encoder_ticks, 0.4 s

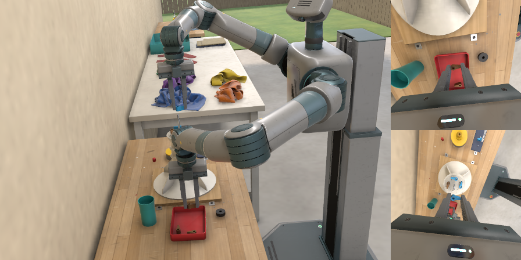R joints 120 8 -103 88 -59 84 158, 564 53 359, -1 0 -100, -99 -11 1, 31. L joints 90 49 -107 113 84 -75 -25, 547 267 66, 0 0 -100, -100 -1 0, 31. Torso joints 633. Base. Camera 495 1434 869, 1 -91 -41, -100 2 -8
3418,2137,877,3044,1373,3005,3850,31,3077,2606,831,3330,2999,1198,1767,31,633,0,0,2048

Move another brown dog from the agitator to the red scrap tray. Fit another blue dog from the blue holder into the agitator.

3372,2118,832,3073,1330,2933,3933,29,3077,2606,831,3331,2999,1198,1768,29,633,0,0,2048
